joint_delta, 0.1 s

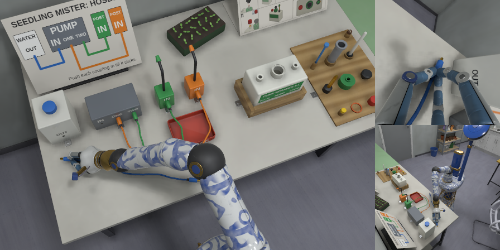R joints 12 61 38 89 -8 -7 24, 722 244 27, 62 51 -60, 78 -47 41, 2, tips 0 -10 147, 5 3 145, -9 7 147. Torso joints 460. Base. Camera 175 170 1242, 32 -25 -91, -58 -81 2

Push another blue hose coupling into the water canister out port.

R458459452528560451529498t500506497i495498498m509493495 B500500500
